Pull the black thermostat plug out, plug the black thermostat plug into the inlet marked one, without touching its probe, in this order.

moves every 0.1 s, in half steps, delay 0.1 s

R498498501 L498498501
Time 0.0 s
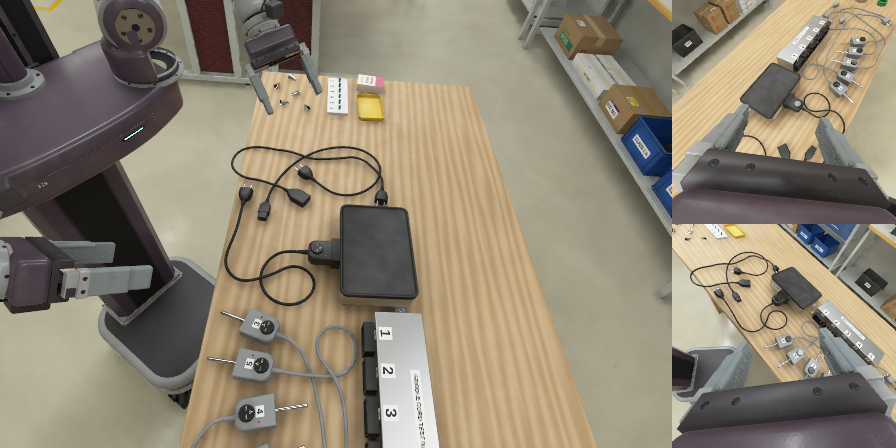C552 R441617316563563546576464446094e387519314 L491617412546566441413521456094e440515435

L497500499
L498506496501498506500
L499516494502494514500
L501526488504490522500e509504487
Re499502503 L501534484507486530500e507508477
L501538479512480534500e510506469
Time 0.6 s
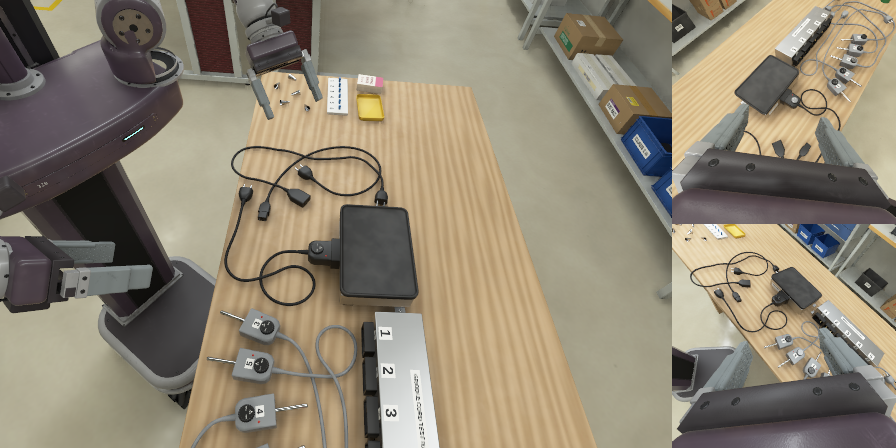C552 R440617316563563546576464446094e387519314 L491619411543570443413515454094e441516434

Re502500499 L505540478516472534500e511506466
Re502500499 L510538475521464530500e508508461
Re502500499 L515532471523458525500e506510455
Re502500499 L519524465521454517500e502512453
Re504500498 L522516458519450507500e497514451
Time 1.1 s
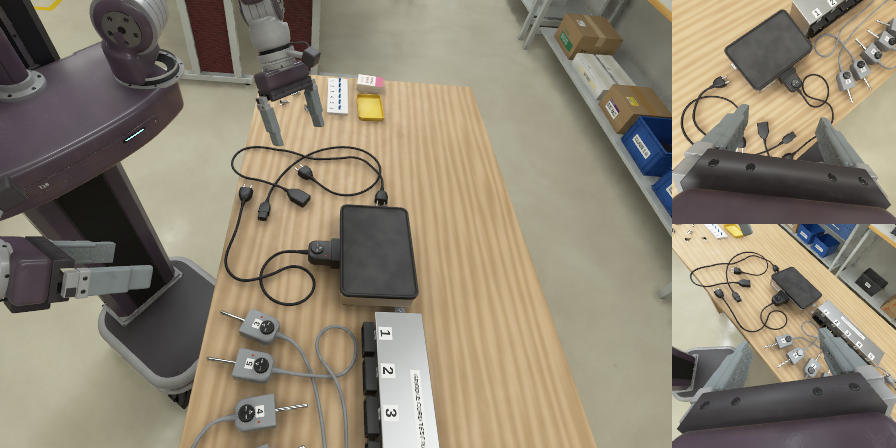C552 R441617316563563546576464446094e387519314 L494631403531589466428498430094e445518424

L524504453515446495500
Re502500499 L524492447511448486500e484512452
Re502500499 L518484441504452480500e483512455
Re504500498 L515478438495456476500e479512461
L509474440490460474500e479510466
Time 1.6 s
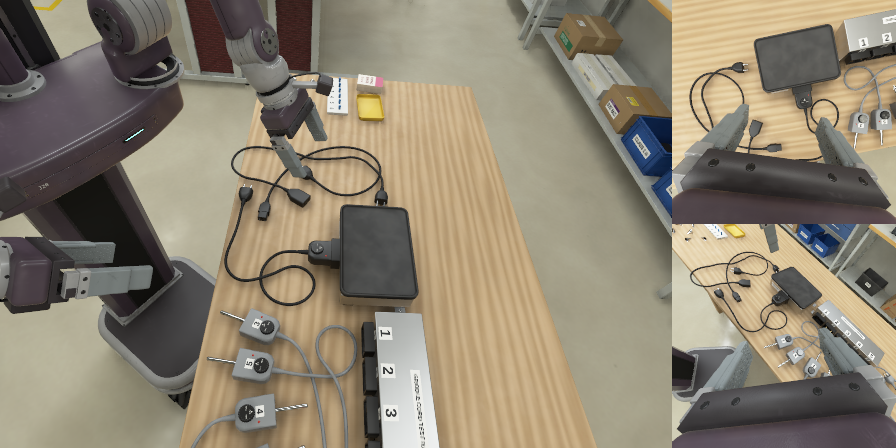C552 R441617316563563546576464446094e387518314 L501632389544589494468509406094e443522411

Re502500499 L505472445486468476500e478510473
L500474453485476478500e482508480
L497480466488482484500
L499486478492490488500
L498494492
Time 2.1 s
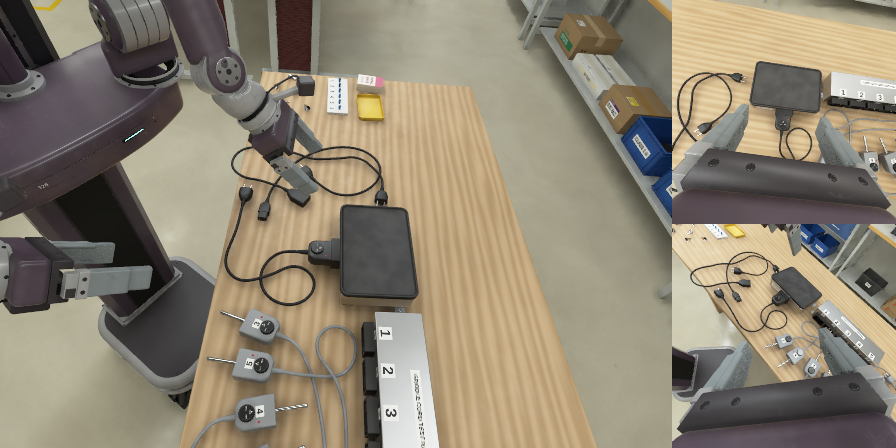C552 R440617316563563546576464446094e387518313 L502626376562579500496503400094e438524403

L499496498497500499500
L498498501
hold
hold
hold
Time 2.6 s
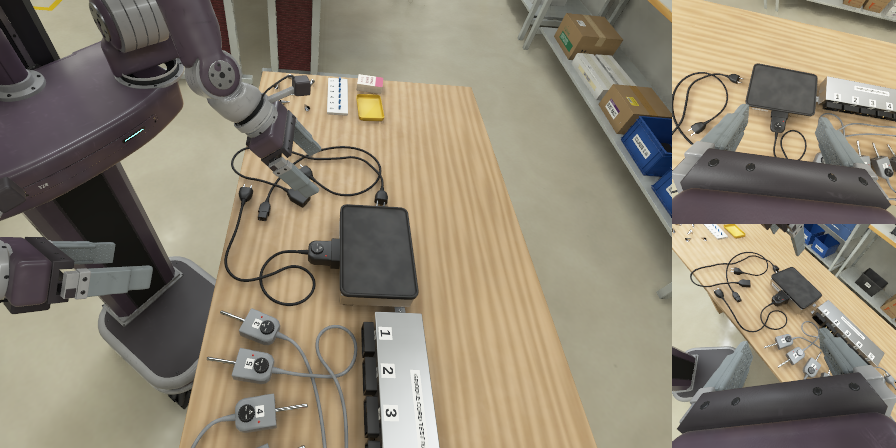C552 R441617316563563546576464446094e387518313 L502625374564577499499500400094e437525403

hold
L497498504
hold
L497498504
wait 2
R498500501
R498506501e500508500 L499504503e500506500
R499516503e500518500 L499516503e500518500
R499524503e498526501 L499526503e500528500
R499534503e500536500 L498534501e500536500
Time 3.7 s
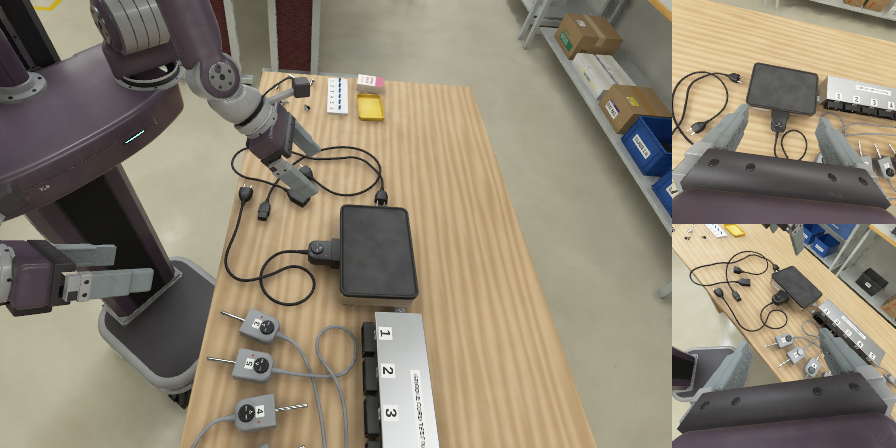C552 R440619316563563546576464446094e387520313 L502627374564577499499500400094e437526403

R498544501e501544497 L498544501e501544497
R498552501e504550494 L499552503e503550496
R498552501e504550494 L499552503e503552496
R499546503e502546499 L498544501e500546500
R497542504e500544500 L498542501e500544500
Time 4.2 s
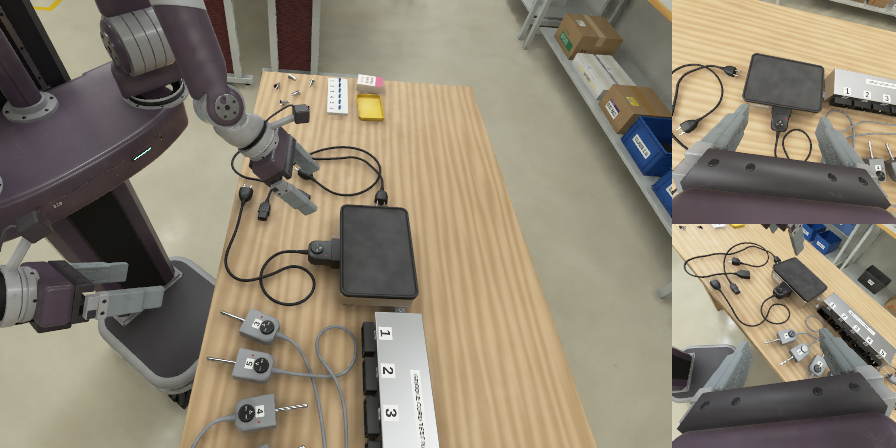C552 R441632316563563546576464446094e388532312 L502640374564577499499500400094e438538403

R497538504e498542501 L497540504e498542501
R499540503e500542500 L499540503e500542500
R498542501e502542499 L498540501e500544500
R498540501e500542500 L498540501e500542500
R498538501e498542501 L499540503e500542500
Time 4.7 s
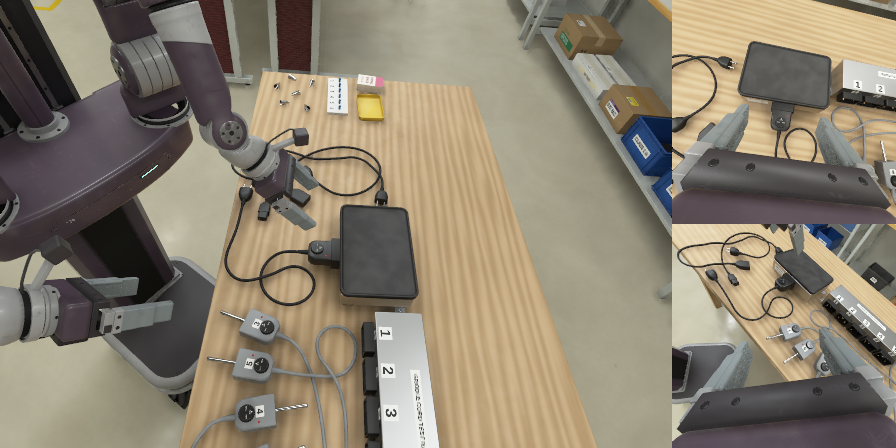C552 R440643316563563546576464446094e388544312 L502651374564577499499500400094e438550403

R499540503e500542500 L499542503e500542500
R499538503e498540501 L498538501e500540500
R499538503e498540501 L498536501e498540501
R498542501e500542500 L499540503e500542500
R498542501e500542500 L499540503e500542500
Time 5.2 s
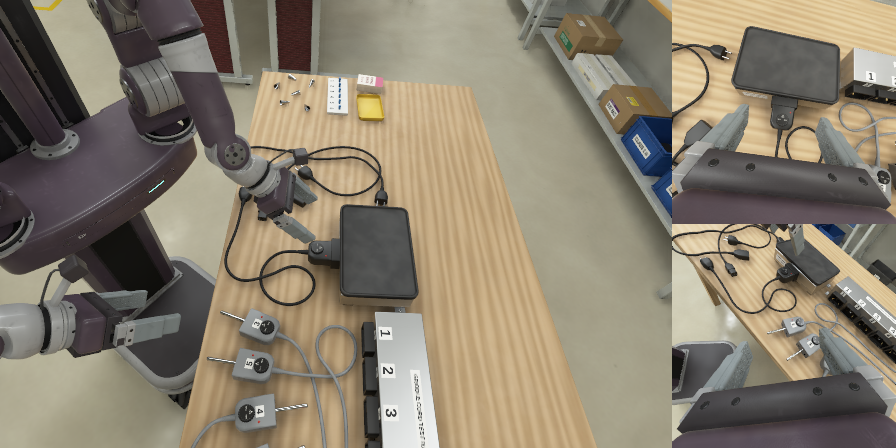C552 R441654316563563546576464446094e388555312 L502662374564577499499500400094e437561403

R498540501e498542501 L498540501e500542500
R499540503e498542501 L498540501e500544500
R499540503e500542500 L499542503e500544500
R499538503e500540500 L499540503e500542500
R498534501e497538504 L498534501e498538501
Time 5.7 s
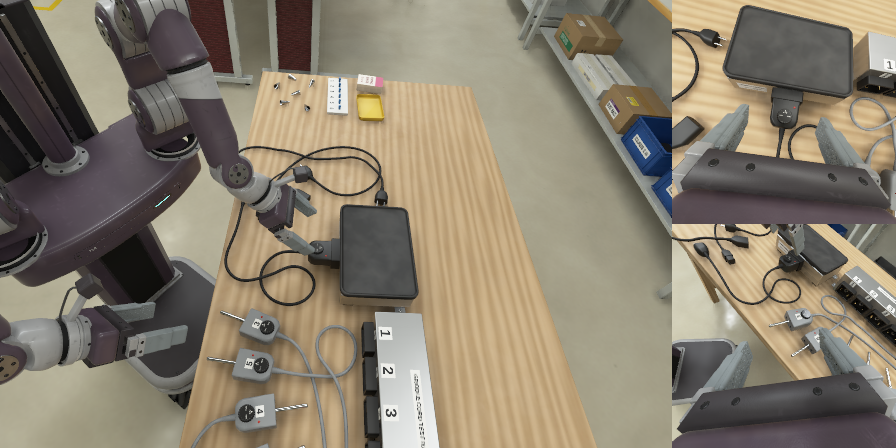C552 R441665316563563546576464446094e388567312 L502673374564577499499500400094e438573403

R498526501e494532510 L498524501e495532504
R499514503e494520507 L499514503
hold
R498500501 L498500501
hold
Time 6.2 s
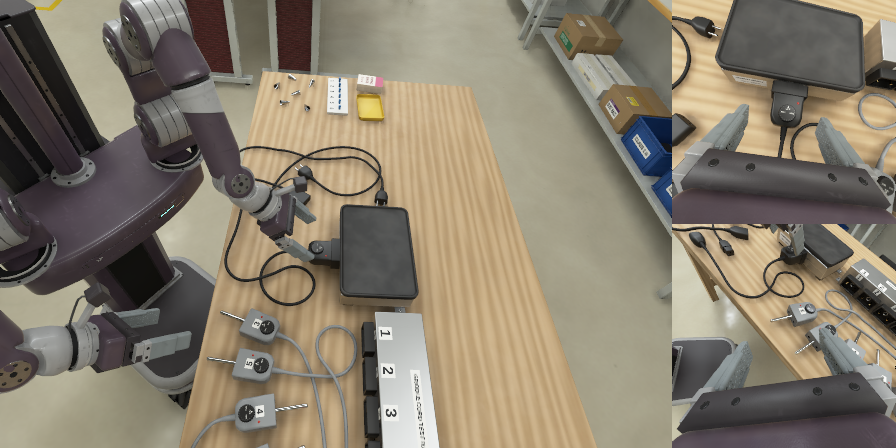C552 R441672316563563546576464446094e387573314 L502680374564577499499500400094e437579404

hold
hold
L507516501500500500492
L517534499500498500485
L524550495
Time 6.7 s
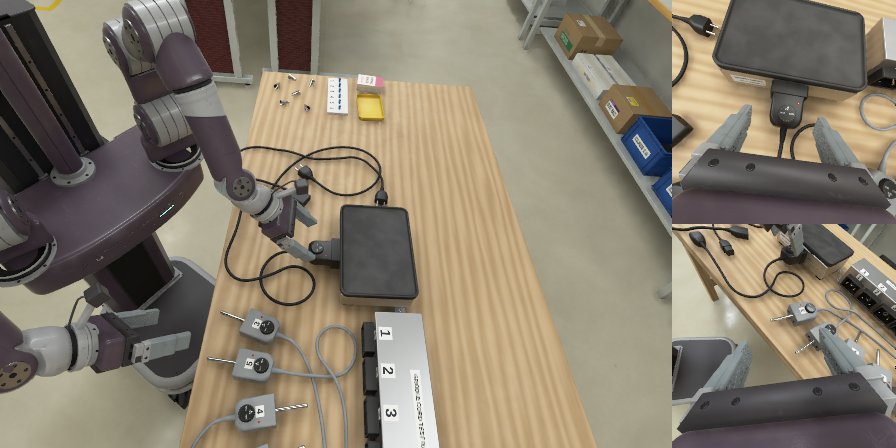C552 R440672316563563546576464446094e387573313 L503683374564577500499500400079e438580403

L526556494499500498493
L521548497499500498500
L515532499
L507516501
hold
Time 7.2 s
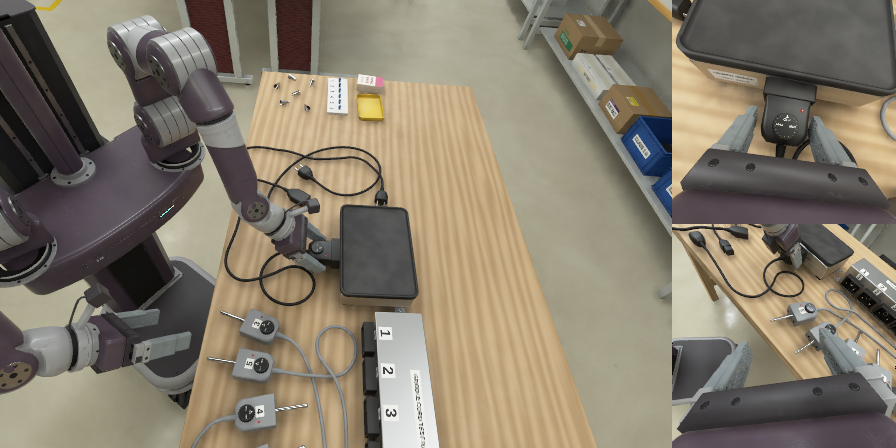C552 R440672316563563546576464446094e387573313 L509694373564577500500500400072e445591397

hold
L498498501500500500460
L498500501500500500460
L498500501500500500460
L498500501500500500490
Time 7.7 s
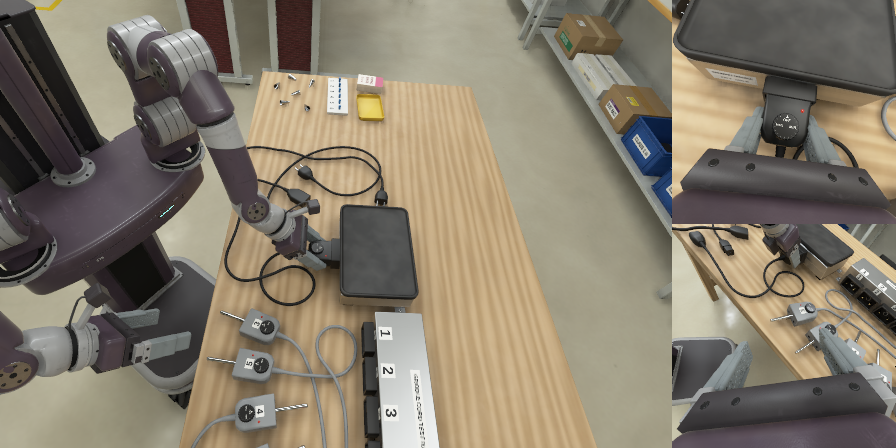C552 R440672316563563546576464446094e387573313 L509695373564576500500500400055e446591397

L498500501500500500490
L498500501500500500490
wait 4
L489500501
L480500500
L472498502
L463498502
L456498501
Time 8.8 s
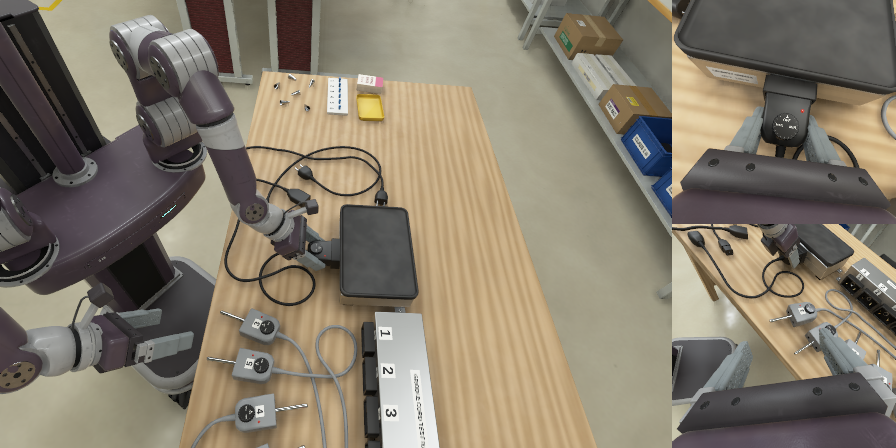C552 R441672316562563546576464446094e387573313 L508695373565576500500500400055e444591397

L456498501
R496498502 L459498502
L459498502
R496498500 L457498503
L457496503
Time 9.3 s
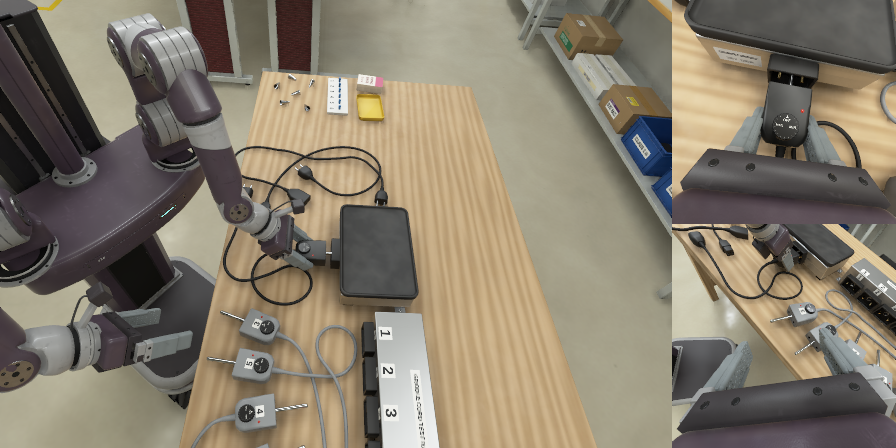C552 R441672316563563546576464446094e387573314 L500695372565576500500500400055e441590397

L461498501
L461498501
L458496500
R498498501 L459492502
Re498500501 L470476503e486476502
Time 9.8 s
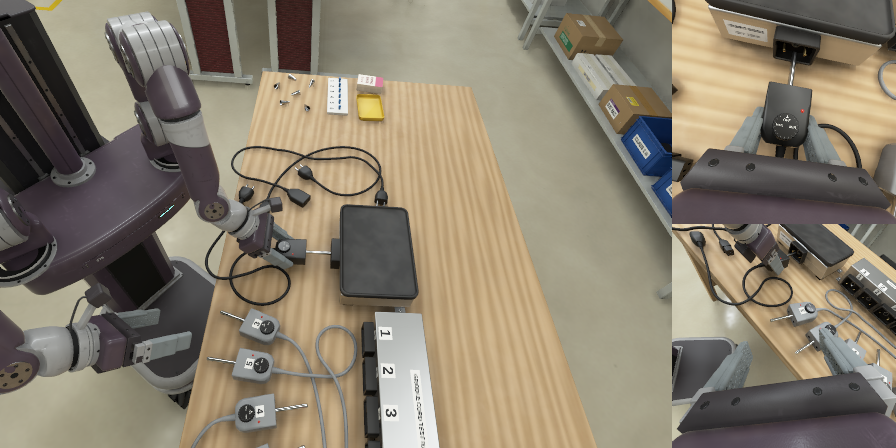C552 R441672316563563546576464446094e387573313 L488694372564576500500500400055e435588398

Re498500501 L487458500e491462504
Re498500501 L498438501e491448513
Re496500502 L504420500e488438521
R499498503e497500504 L507404497e484434532
L511398490
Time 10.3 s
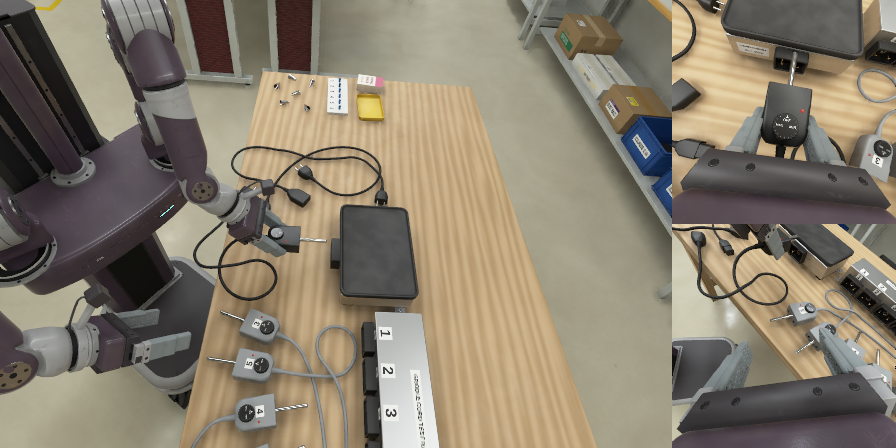C552 R440672316563563546576464446094e387574314 L486679372564577500500500400055e431577401

L517404470
L522416448
L524440425
L525464408
L528482399499502498500
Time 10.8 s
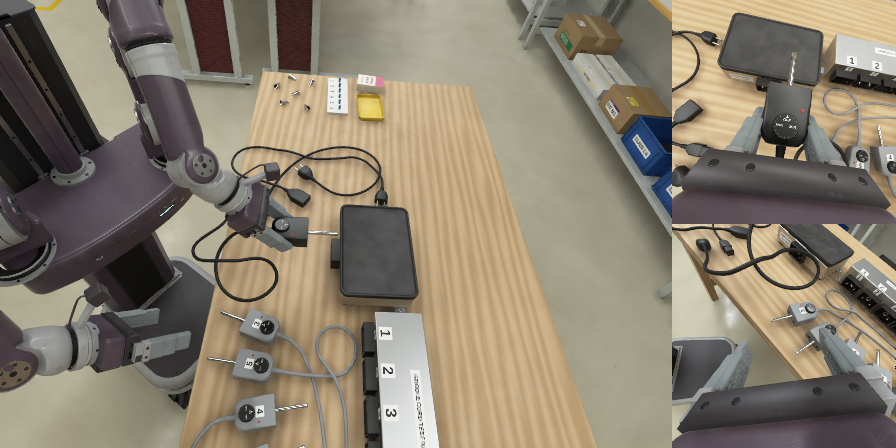C552 R440672316563563546576464446094e387574314 L491658359564577501501501400055e429567405

L527492397
L526502400
L525512402
L522532410
L520556424
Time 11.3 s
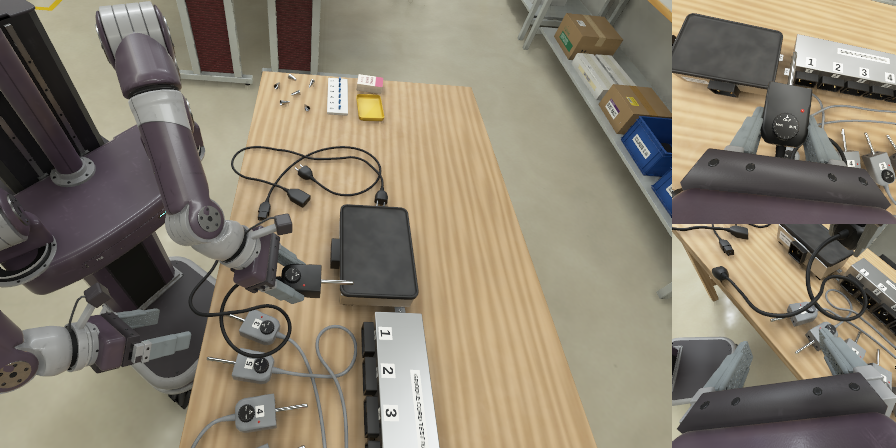C552 R440672316563563546576464446094e387574314 L498660332564577501500501400055e436576385

L515576447
L510588469
L503586488497502499500
L499576498
L499556503
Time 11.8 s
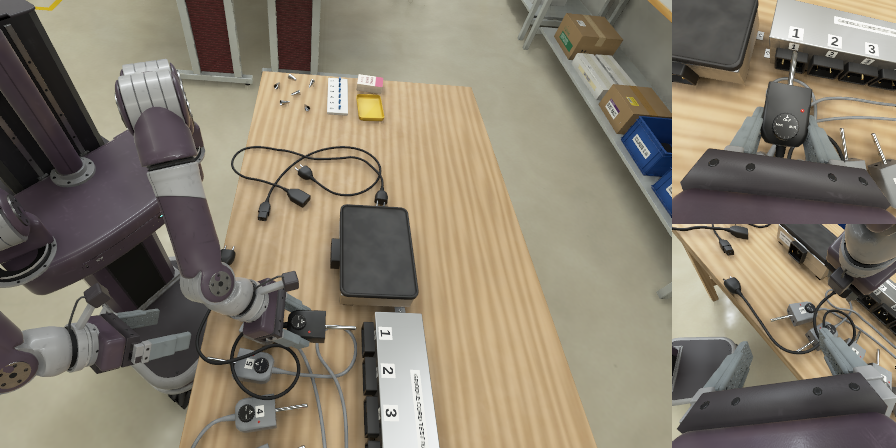C552 R440672316563563546576464446094e387574314 L501681321564577501500501400055e442591369

L500538504
L500522504
L499508503
hold
hold
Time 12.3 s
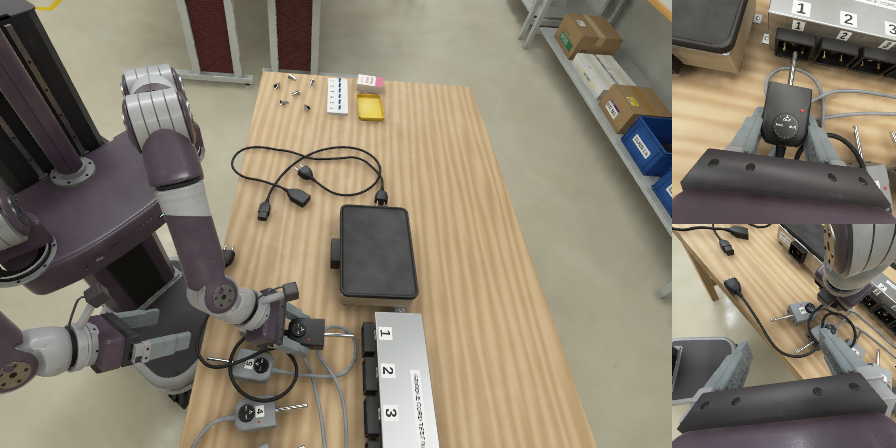C552 R440672316563563546576464446094e387574314 L501689321564577500499500400055e443597366

hold
L510506502
L519516502
L523520502
L523518502499498498500
L522512501
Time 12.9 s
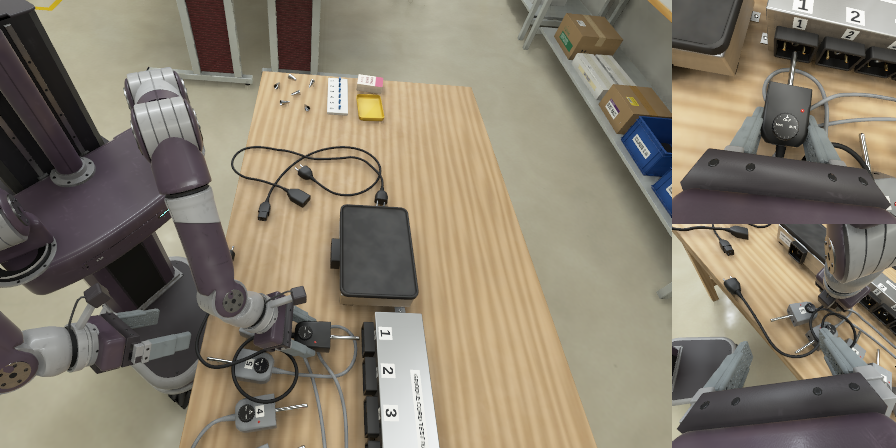C552 R440672316563563546576464446094e387574314 L504692321564577500500501400055e445599365

L522508501
L523502502
L526500503
L525498502500500500500
L523498502
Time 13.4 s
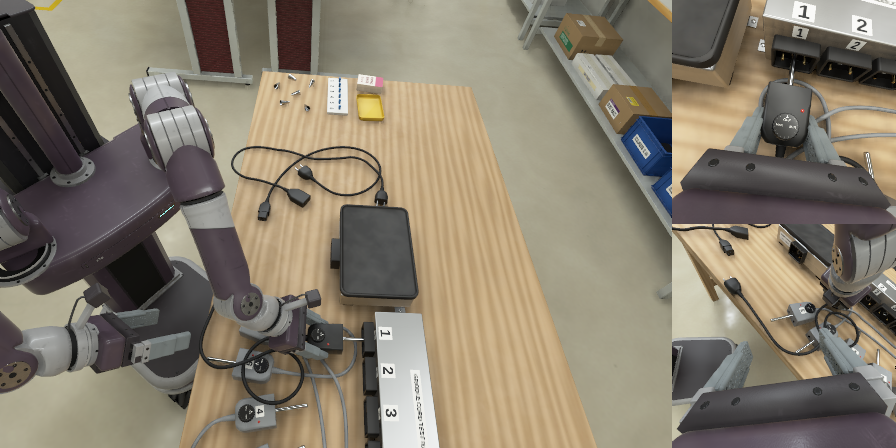C552 R440672316563563546576464446094e387574314 L511695321564577501501500400055e449603365

L523500502
L521498501
L514498502
hold
hold
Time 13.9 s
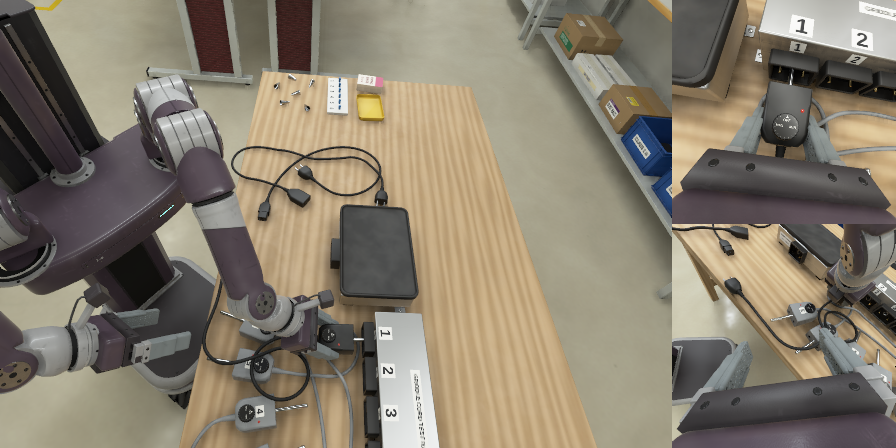C552 R440672316563563546576464446094e387574314 L516695321564577501500500400055e452604365

hold
L505498502
L514498502498500501500
L519498502
L523498502
L525500502
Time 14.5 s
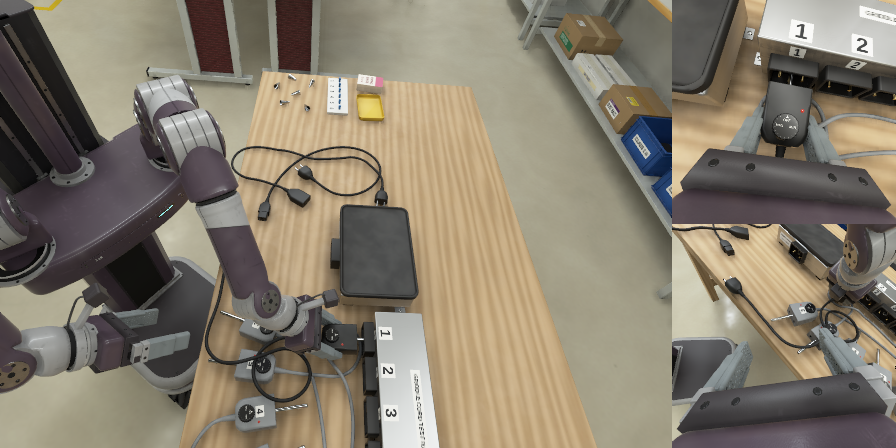C552 R440672316563563546576464446094e387574314 L518694321564577500500500400055e454605365

L525500502
L529498502
L536500501
L538500502
R503500501 L534500502
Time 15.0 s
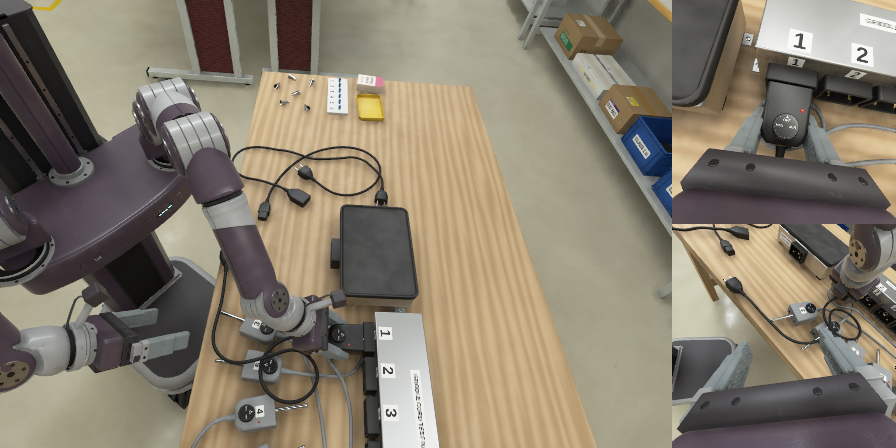C552 R440672316563563546576464446094e387574314 L522694321563577500501500400055e456606366

L531500501
L532500503
L534500502
L534500502
hold
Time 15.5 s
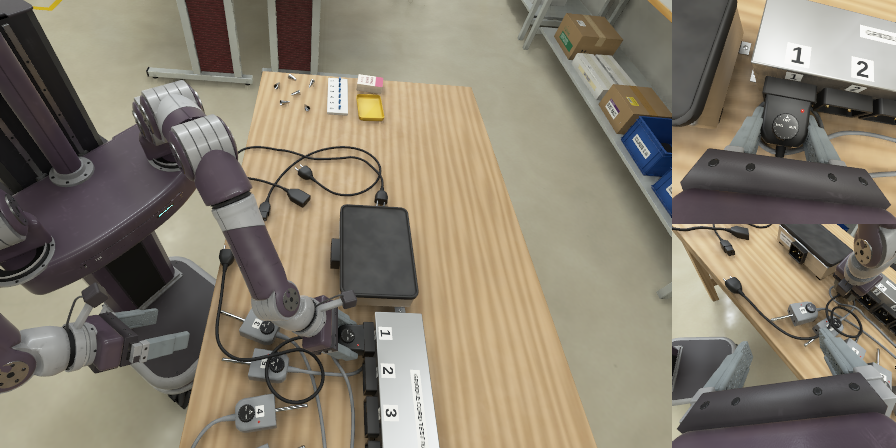C552 R440672316563563546576463446094e387574314 L526694321563577500500500400055e458608366

L523500502
R507500501 L509500500
L495500503
L492500502
hold
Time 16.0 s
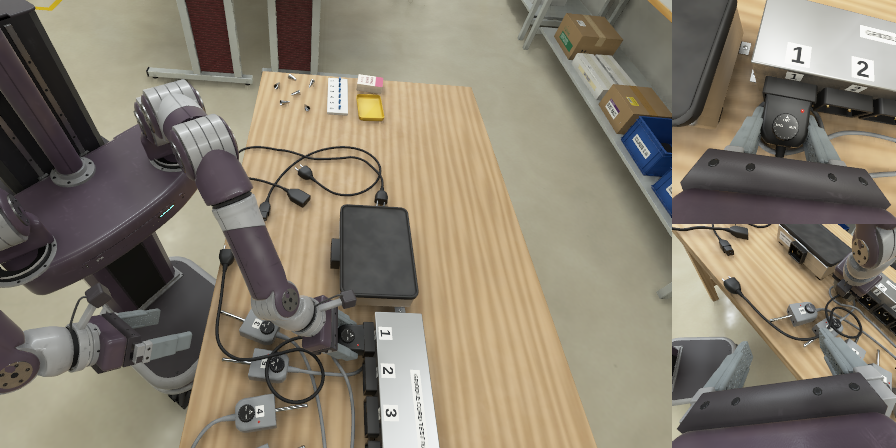C552 R441672316562563546576464446094e387574314 L526695321564577500500499400055e457607366

R495498503 L495498503
L492498502
L498498501
hold
L499498503
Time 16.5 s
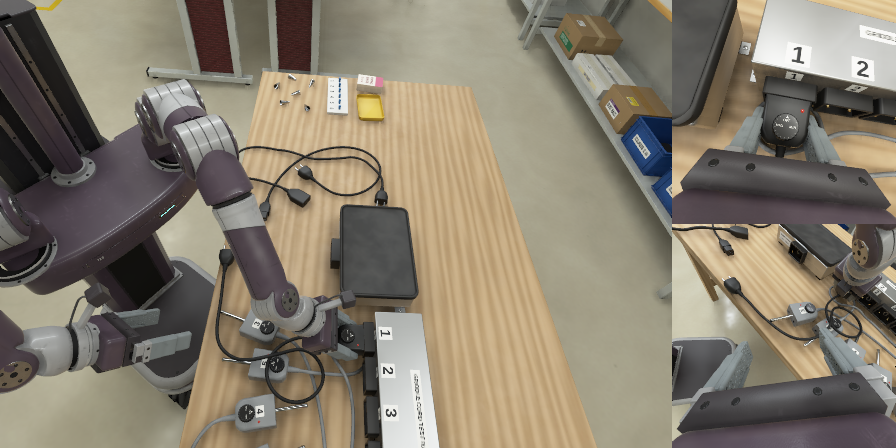C552 R440672316563563546576464446094e387574314 L526695321564577500500500400055e457607366

hold
hold
R499498503
L498498501
hold
L498498501500500500524
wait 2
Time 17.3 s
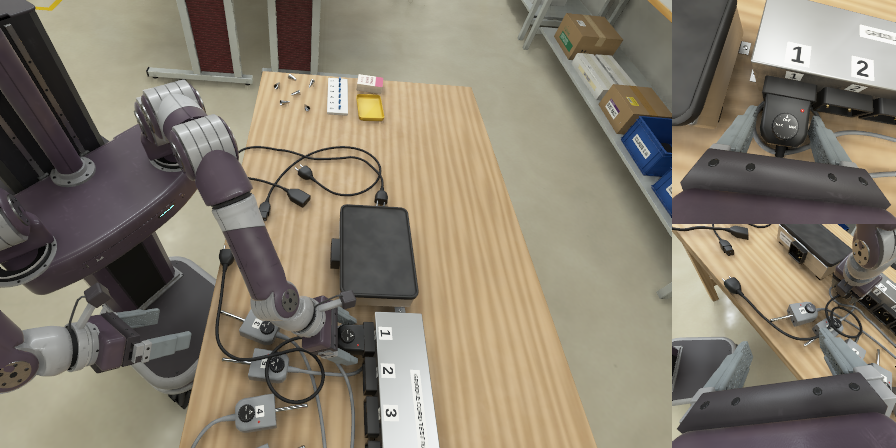C552 R440672316563563546576464446094e387574314 L526695321564577500500500400079e457607366

hold
L499498503500500500507
L495488503
L486474502
L478456504
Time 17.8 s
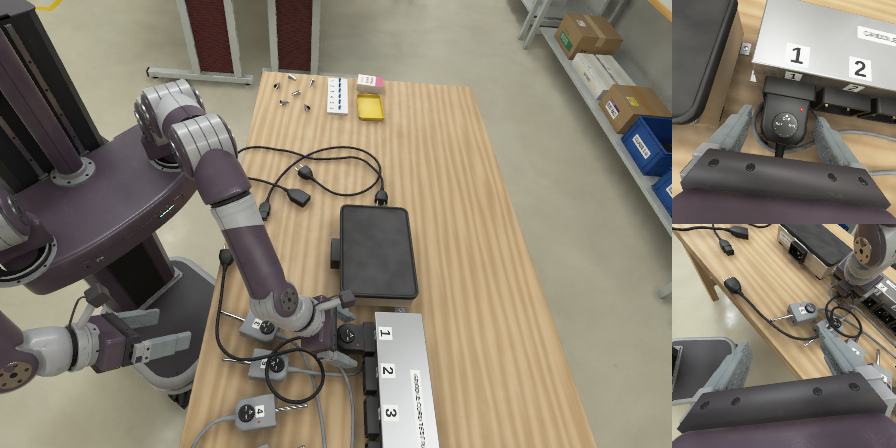C552 R440672316563563546576464446094e387574314 L525693321564577500500500400086e457607366

L473440504
L474434501
L475434503
L479446503
L484458503
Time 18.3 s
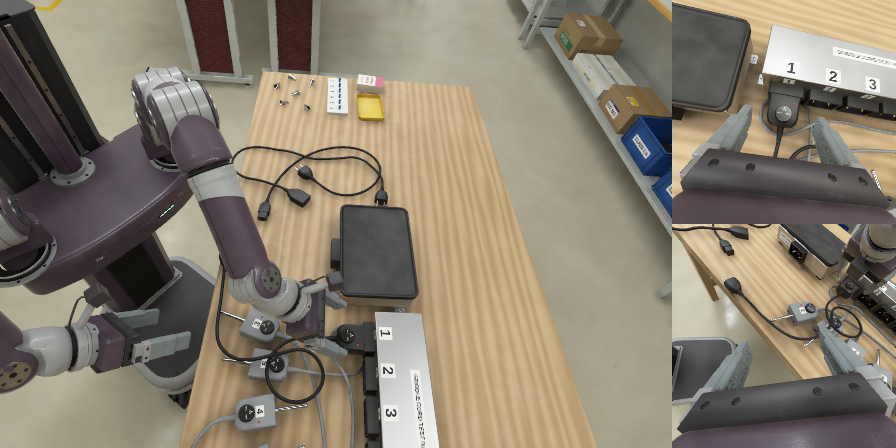C552 R440672316563563546576464446094e387574314 L518678321564577500500499400086e451596370

L491474500
L496488502
hold
hold
hold
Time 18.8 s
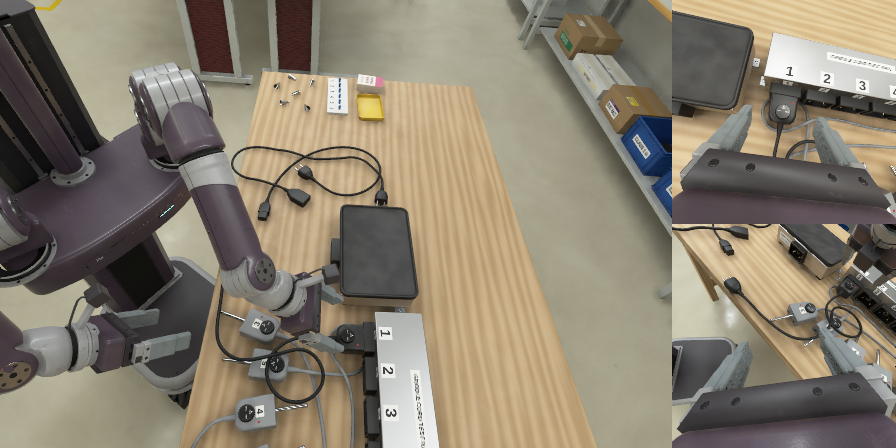C552 R440672316563563546576464446094e387574314 L517673321564577500500500400086e449592371

hold
hold
hold
hold
hold
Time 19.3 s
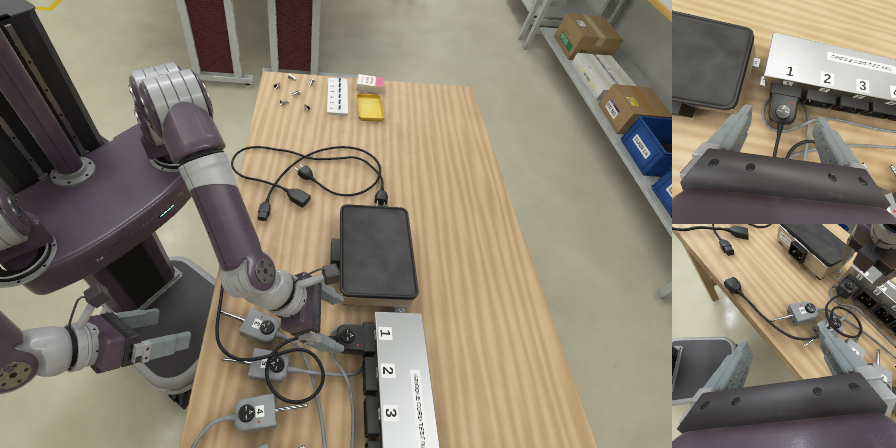C552 R440672316563563546576464446094e387574314 L517673321564577500500500400086e449592371

done
